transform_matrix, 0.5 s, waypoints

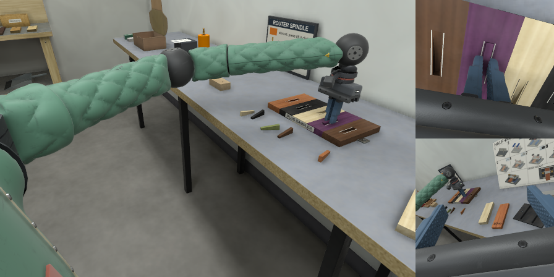R 536 -502 1114, 82 57 -7, 53 -80 -28, 110. L 947 165 854, -7 1 -100, 8 100 0, 8. Base. Camera 203 -282 1245, 46 73 -51, 84 -54 -1
right matrix: 0.217 0.527 0.822 0.536 -0.197 -0.801 0.565 -0.502 0.956 -0.285 -0.070 1.114; gripper: 0.110
left matrix: -0.995 0.077 -0.068 0.947 0.077 0.997 0.007 0.165 0.069 0.002 -0.998 0.854; gripper: 0.008
base: 0.000 0.000 0.000

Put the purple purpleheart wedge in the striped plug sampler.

right matrix: 0.216 0.527 0.822 0.536 -0.197 -0.801 0.566 -0.501 0.956 -0.284 -0.069 1.115
left matrix: -0.994 0.075 -0.073 0.946 0.075 0.997 0.003 0.165 0.074 -0.002 -0.997 0.844; gripper: 0.000
